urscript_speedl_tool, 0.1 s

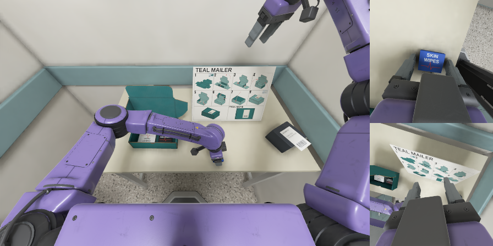R 262 194 505, -14 95 27, 89 0 45, 62. L 159 591 219, 30 95 2, 5 0 -100, 78. Base. Head 0 55. Camera 611, 0 82 57, 100 0 0

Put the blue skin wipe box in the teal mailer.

speedl(in_tool([0.000, 0.000, 0.000, 0.00, 0.00, 0.00]), a=5) # right
rq_move(88) # right
speedl(in_tool([0.002, 0.000, -0.004, -0.02, 0.06, 0.00]), a=5) # left
rq_move(101) # left
set_base([0.000, 0.000, 0.00])
set_head([0.00, 0.00])
